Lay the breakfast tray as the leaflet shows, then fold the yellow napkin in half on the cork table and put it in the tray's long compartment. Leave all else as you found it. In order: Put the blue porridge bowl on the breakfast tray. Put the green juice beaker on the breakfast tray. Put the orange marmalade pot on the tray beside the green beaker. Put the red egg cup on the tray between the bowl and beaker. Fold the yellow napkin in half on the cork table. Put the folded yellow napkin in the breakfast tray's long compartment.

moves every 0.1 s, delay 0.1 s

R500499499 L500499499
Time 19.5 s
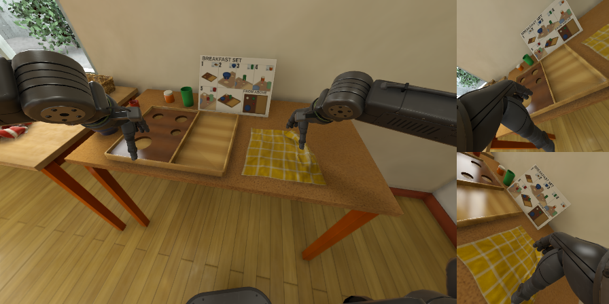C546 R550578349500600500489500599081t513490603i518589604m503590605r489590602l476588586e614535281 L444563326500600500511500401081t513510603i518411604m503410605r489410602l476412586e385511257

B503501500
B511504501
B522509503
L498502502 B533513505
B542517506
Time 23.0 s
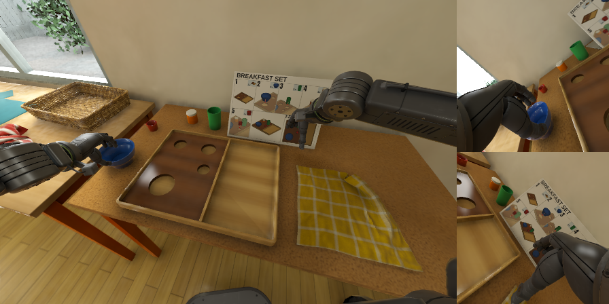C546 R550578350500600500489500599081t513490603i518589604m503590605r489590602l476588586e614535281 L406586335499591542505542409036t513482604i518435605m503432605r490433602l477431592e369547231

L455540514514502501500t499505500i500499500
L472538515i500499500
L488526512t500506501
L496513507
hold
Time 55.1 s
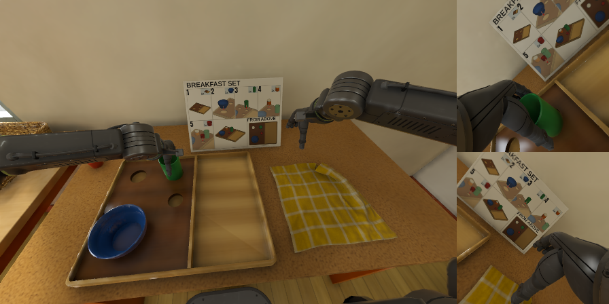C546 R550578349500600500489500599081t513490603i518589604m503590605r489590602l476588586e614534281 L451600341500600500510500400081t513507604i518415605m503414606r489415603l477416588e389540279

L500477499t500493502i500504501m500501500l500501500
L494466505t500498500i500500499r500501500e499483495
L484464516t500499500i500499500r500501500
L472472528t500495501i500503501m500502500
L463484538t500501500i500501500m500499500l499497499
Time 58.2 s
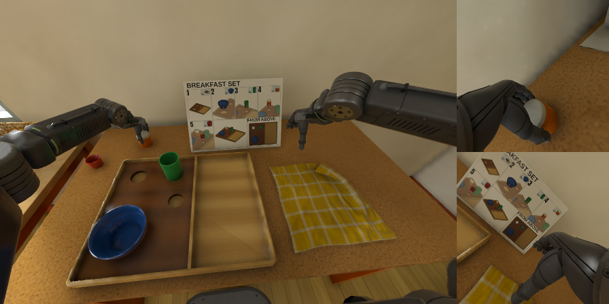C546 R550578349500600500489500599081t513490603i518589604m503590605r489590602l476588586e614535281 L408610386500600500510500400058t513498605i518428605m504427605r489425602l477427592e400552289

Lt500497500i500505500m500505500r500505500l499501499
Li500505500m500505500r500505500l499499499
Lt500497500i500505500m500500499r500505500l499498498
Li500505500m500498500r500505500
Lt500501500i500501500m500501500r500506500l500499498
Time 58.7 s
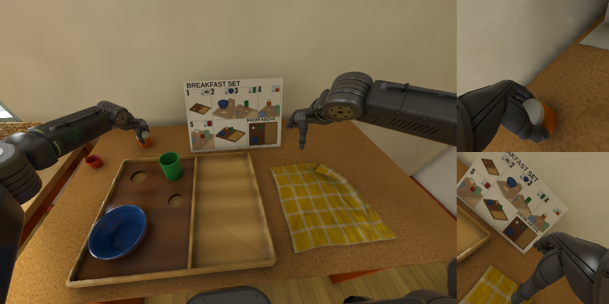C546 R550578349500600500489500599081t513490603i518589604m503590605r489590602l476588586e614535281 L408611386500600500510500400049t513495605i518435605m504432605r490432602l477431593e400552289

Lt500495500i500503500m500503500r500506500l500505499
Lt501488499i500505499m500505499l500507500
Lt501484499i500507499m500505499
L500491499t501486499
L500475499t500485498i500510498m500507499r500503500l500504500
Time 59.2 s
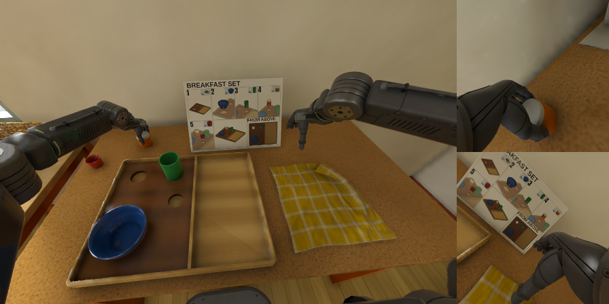C546 R550578349500600500489500599081t513490603i518589604m503590605r489590602l476588586e614535281 L408611386500600500510500400046t513493605i518435605m503434605r490439602l477437592e400552289

L501462492
L504455480e482474486
L507461465i499509499
L510473450t501484499r500502499
L512486440
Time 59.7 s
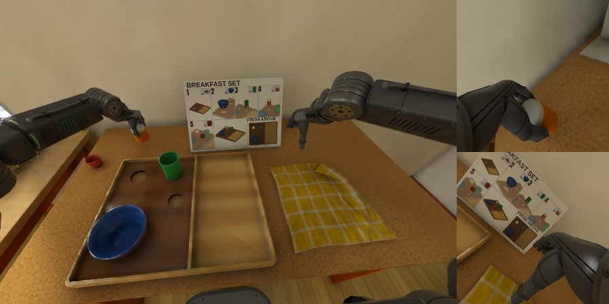C546 R550577349500600500489500599081t513490603i518589604m503590605r489590602l476588586e614534280 L410596379500600500510500400045t513493604i518436605m503435605r489441603l477440592e391542282

L514493435
L515496434e469496457
L515497433e473498458
L515500434e477500460
L514507437e481503463
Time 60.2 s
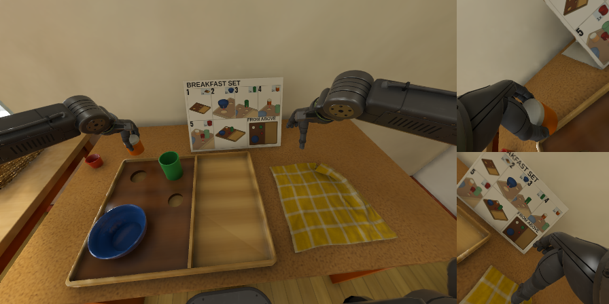C546 R550578349500600500489500599081t513490603i518589604m503590605r489590602l476588586e614534281 L415594354500600501510501400045t513493605i518436605m503435605r489441602l477440592e378541264

L511517449
L507527467t499484498r500501500
L504527484
L502519494
hold
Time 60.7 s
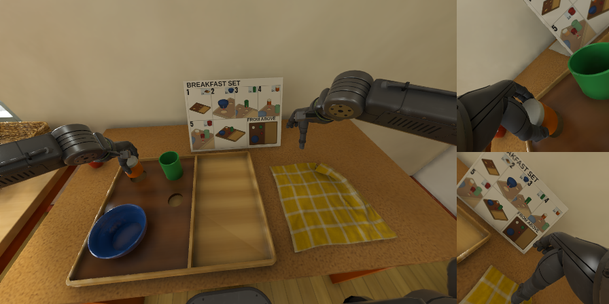C546 R550577350500600500489500599081t513490603i518589604m503590605r489590602l476588586e614534281 L419602339500600500510500400045t513493604i518436605m503435605r489441602l477440592e375544257

L501502498
hold
hold
hold
L499501501
L498503502
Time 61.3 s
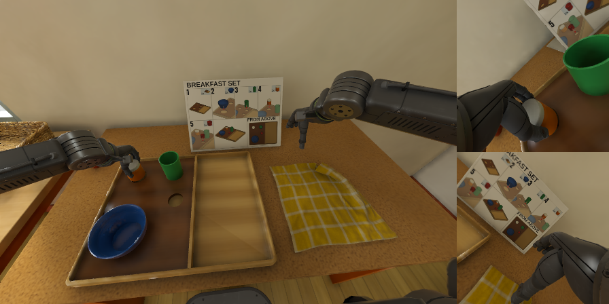C546 R550577349500600500489500599081t513490603i518589604m503590605r489590602l476588586e614534281 L419603338500600500510500400045t513493604i518436605m503435605r489441602l477440592e375544257

L498505502
L499506501
L500506500
L500506499
L500506499
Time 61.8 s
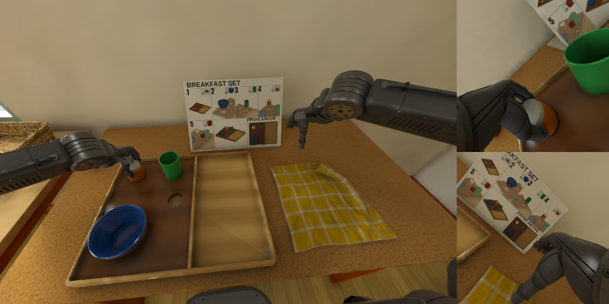C546 R550577349500600500489500599081t513490603i518589604m503590605r489590602l476588586e614534281 L419606339500600500510500400045t513493604i518436605m503435605r489441602l477440592e375545257

L500507499
L501507499
L501506499
L501504499
hold
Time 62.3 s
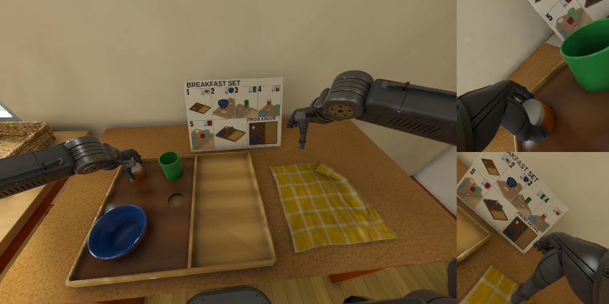C546 R550577349500600500489500599081t513490603i518589604m503590605r489590602l476588586e614534281 L419608339500600500510500400045t513493604i518436605m503435605r489441602l477440592e375546258

L500502499
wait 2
Lt500491500i500505500m500503500r500501500
L500501499t500499500i500501500m500501500r501500500
Lt500501500i500499500m500499500r500499500l500499500
Lt500501500i500498500m500498500r500498500l500498500
Lt500501500i500497500m500497500r500497500l500497500
Lt500502500i500497500m500497500r500497500l500496500
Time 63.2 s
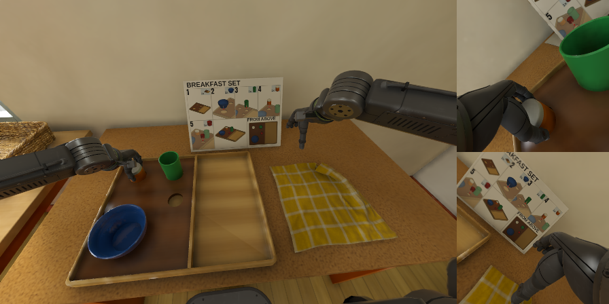C546 R550577349500600500489500599081t513490603i518589604m503590605r489590602l476588586e614534281 L419609339500600500510500400050t512496604i518434606m503433605r489439602l477438592e375546258

Lt500506500i500490500m500491500r500488500l500488500
Lt500508500i500486500m500488500r500482500l500482498
L500499499t500505500
Lt500501500i500495499r500491500
L500491499t501500500i500498499m500497500r500496500l500497499
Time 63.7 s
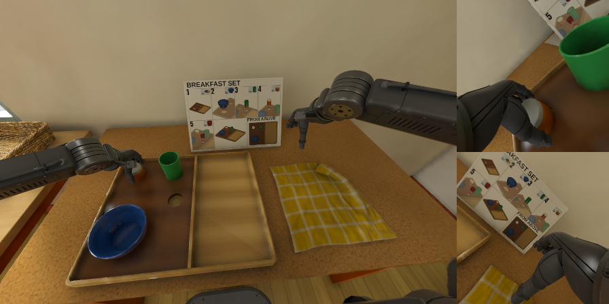C546 R550577349500600500489500599081t513490603i518589604m503590605r489590602l476588586e614534281 L419609339500600500510500400070t512503604i518420606m503420605r489421602l477420590e375546258

L500477499i500499500
L492467502
L478466507
L461475512t499500500
L449486516e497497491
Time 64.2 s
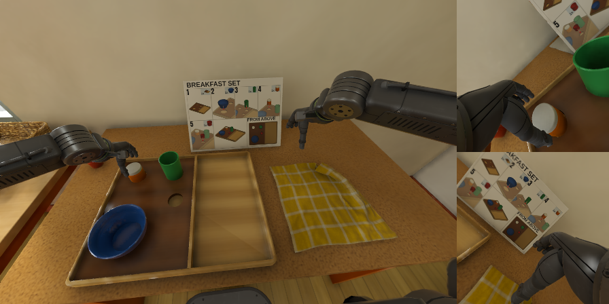C546 R550577349500600500489500599081t513490603i518589604m503590605r489590602l476588586e614534281 L413599341500600500510500400072t513503604i518419606m503419605r489419603l477418589e374544255

L443495518e498498494
L440499520e499499497
L439500520e501500503
L439501520
L440502520
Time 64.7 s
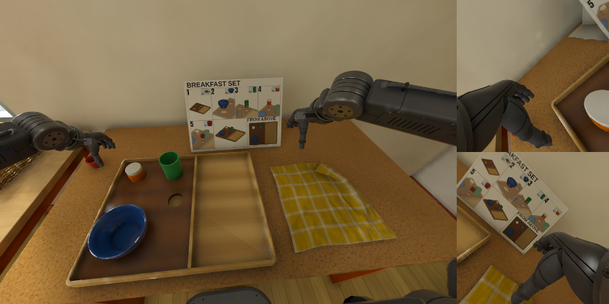C546 R550577349500600500489500599081t513490603i518589604m503590605r489590602l476588586e614534281 L389598349501600499509499400072t512503604i518419606m503419605r489419602l477418589e374543254

L441504519
L450509516
L466519511
L481521506
L493516502
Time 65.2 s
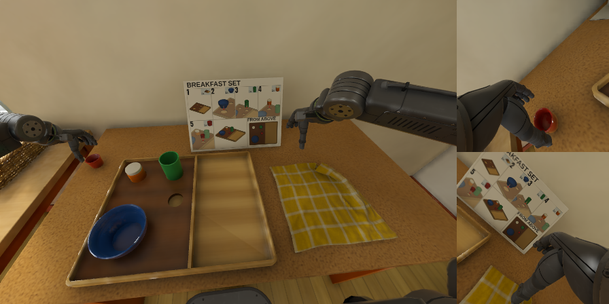C546 R550577349500600500489500599081t513490603i518589604m503590605r489590602l476588586e615534281 L370603355501600499510499400072t512503604i518419606m503419605r489419602l477418589e376546259

hold
hold
hold
hold
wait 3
L502499499
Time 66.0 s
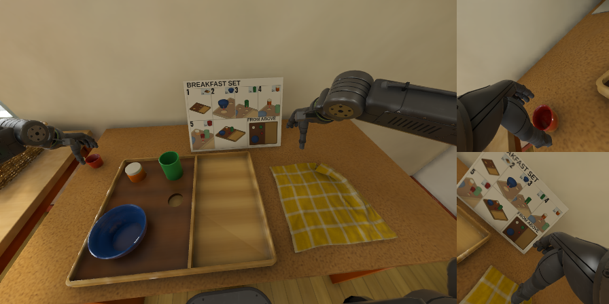C546 R550577349500600500489500599081t513490603i518589604m503590605r489590602l476588586e614534281 L370605355500600500510500400072t512503604i518419606m503419605r489419602l477418589e376547259

hold
hold
hold
L500504499t500496500i500502500m500503500r500502500l500502501
L500510499t500494500i500504500m500505500r500504500l500504502
L500517499t500494500
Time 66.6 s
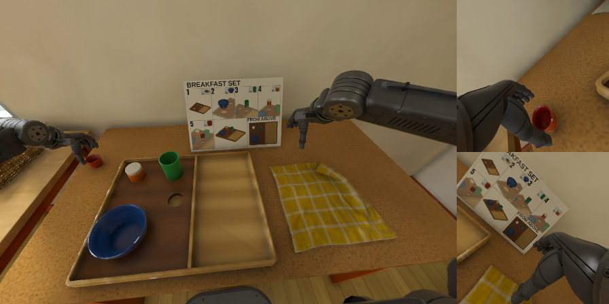C546 R550577349500600500489500599081t513490603i518589604m503590605r489590602l476588586e614534281 L370606355500600500510500400068t512501604i518420606m503420605r489420602l477419589e376547259

L501519500t500494500i500504500m500505500r500504500l500504502
L501517499t500494500i500504500m500505500r500504500l500505501
L501513499t500494500i500504500m500505500r500504500
Lt500495500i500504500m500505500r500504500l500506500
Lt500495500i500504500m500505500r500504500l500505500
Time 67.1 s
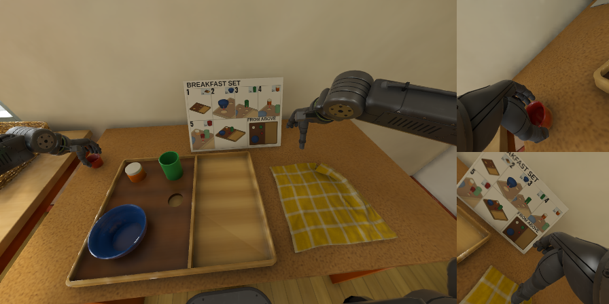C546 R550577349500600500489500599081t513490603i518589604m503590605r489590602l476588586e614534281 L370613355500600500510500400052t512492604i518427606m503428605r489426602l477427592e376550260

Lt500495500i500504500m500505500r500505500l500505500
Li500504500m500505500r500505500l499505500
Lt500501500i500505500m501500500r500505500l499505500
Li500505500r500505500l500505500
Li500505500r500505500l500506500
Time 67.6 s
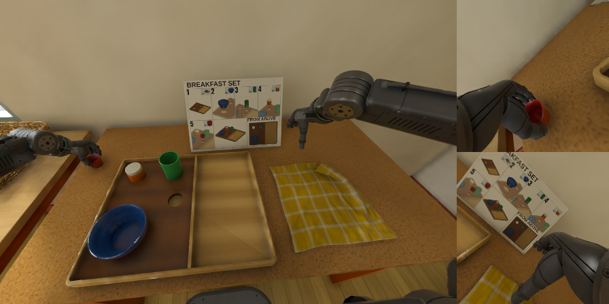C546 R550577349500600500489500599081t513490603i518589604m503590605r489590602l476588586e614534281 L370613355500600500510500400045t513489604i518433606m503432606r490433602l477435592e376550260

Lt500497500i500501500m500501500l500501500
Lt501490499i500502499m500503499l500499500
Lt501484498i500505499m500504499
L501490499t501484498i500508499m500504499
Re499499501 L501473499500501500500i500510499m500506499r500502500e499489499
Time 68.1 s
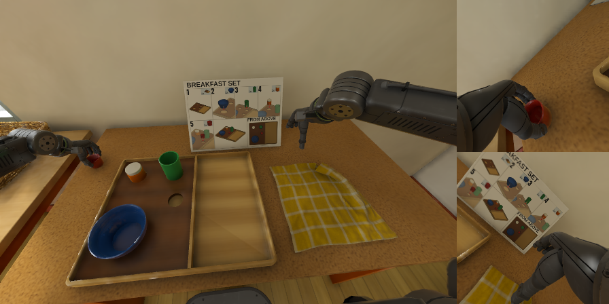C546 R550577349500600500489500599081t513490603i518589604m503590605r489590602l476588586e614534281 L370613355500600500510500400042t513487604i518434605m504432605r489437603l477437592e376550260

L507460495500504500500r500503499l500501500e497484492
L518455485500508500500
L531463474500512500500r500503499
L543475464500515500500
L550487458500516500500
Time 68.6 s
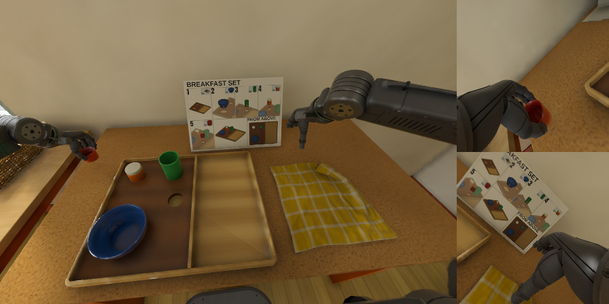C546 R550577349500600500489500599081t513490603i518589604m503590605r489590602l476588586e614534281 L376599351500600500501500400041t513487604i518435605m504433605r489439602l477438592e373544252

L555494455500516500500
L556497454500516499500t500484497r501501500
L556497454499516499500
L557497454499516499500
L558497455499516499500
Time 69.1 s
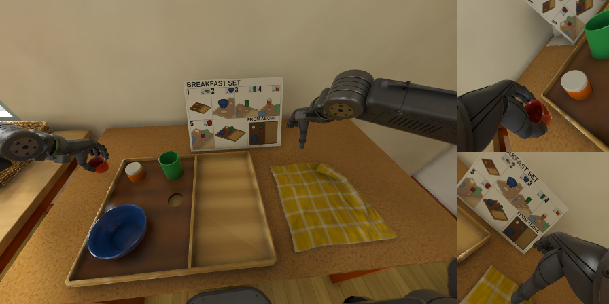C546 R550577349500600500489500599081t513490603i518589604m503590605r489590602l476588586e614534281 L398596333500600500479500402041t513487604i518435605m504433605r490439602l477438592e370546239

L560497458499516499500
L562498463499516499500
L564498469500516500500
L567498475500516500500e504494521
L569499482500516500500e506491534
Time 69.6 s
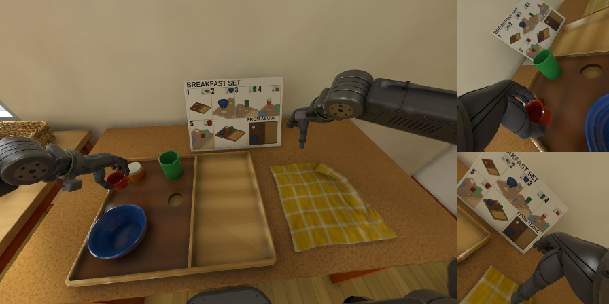C546 R550577350500600500489500599081t513490603i518589604m503590605r489590602l476588586e614534281 L423596319500600501458500409041t513487604i518435605m504433605r490439602l477438592e370547237

L571499488499516499500e510487546
L571503493499515499500
L568508495500514499500
L556518496500511499500
L537528497
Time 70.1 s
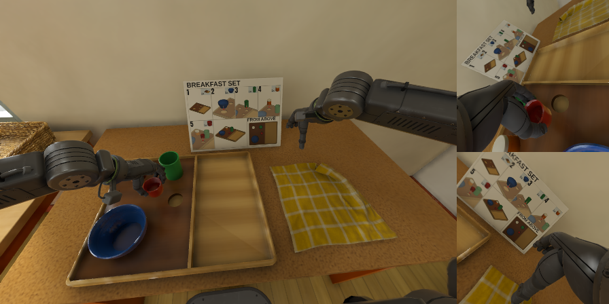C546 R550577350500600500489500599081t513490603i518589604m503590605r489590602l476588586e614534281 L451597315499600500440500420041t513487604i518435605m504433605r490439602l477438592e375543257

L519529497t499485497
L507520498
hold
hold
hold
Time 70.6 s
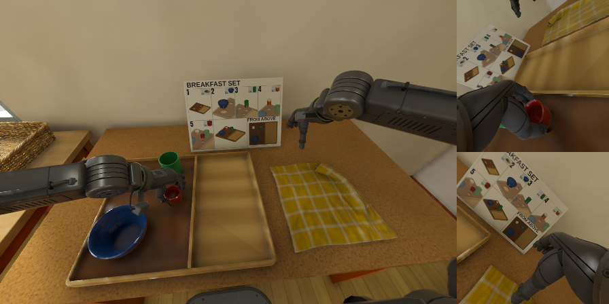C546 R550577349500600500489500599081t513490603i518589604m503590605r489590602l476588586e614534281 L458606314500600500437500423041t512487604i518435605m504433605r490438602l477438592e377547262

hold
hold
hold
L499499499
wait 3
L499500500
L499502500
L499504499
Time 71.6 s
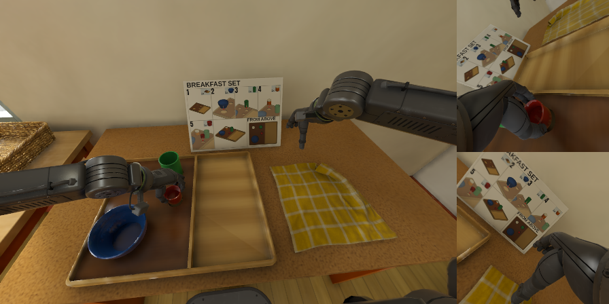C546 R550577349500600500489500599081t513490603i518589604m503590605r489590602l476588586e614534281 L457606315500600500437500423041t512487604i518435605m504433605r490438602l477438592e377547262

L500506499
L500506499
L500507499
L500507499
L500507499t501484498i498508499
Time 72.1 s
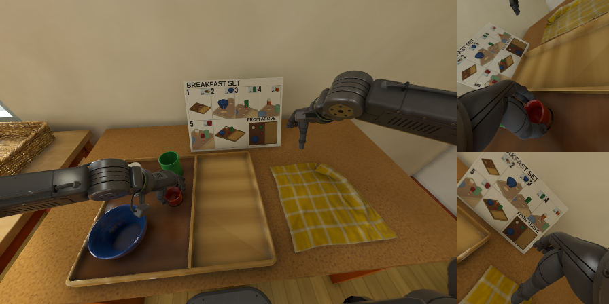C546 R550577349500600500489500599081t513490603i518589604m503590605r489590602l476588586e614534281 L457609315500600500437500423041t512487604i518435605m504433605r490438602l477438592e377548262

L500506499
L500506499
L500506499
L500505499
hold
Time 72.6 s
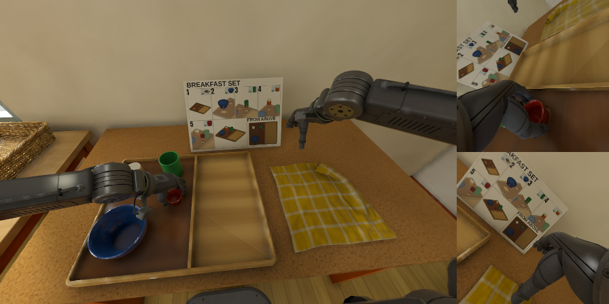C546 R550577350500600500489500599081t513490603i518589604m503590605r489590602l476588586e614534281 L457611315500600500437500423041t513487605i517435605m504433605r490439602l477438592e377549263

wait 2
Lt500492499i500505499m500503500r500501500
L500501499t500499500i500501500m500501500r500500501
Lt500501500i500499500m500499500r500499500l500499500
Lt500501500i500498500m500498500r500498500l500498500
Lt500502500i500497500m500497500r500497499l500497500
Lt500502500i500497500m500497500r500497500l500496500
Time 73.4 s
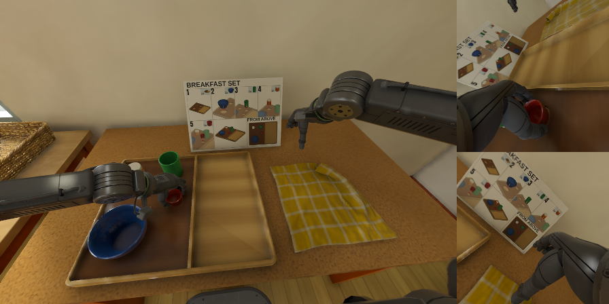C546 R550577350500600500489500599081t513490603i518589604m503590605r489590602l476588586e614534281 L457612315500600500437500423044t513489605i517433605m503431605r490437602l477437592e378549263

Lt500508500i500492500m500492500r500489500l500489500
Lt500510500i500490500m500490500r500486500l500486498
Lm500494500
Ll500495499
L500493499500501500500e500494501
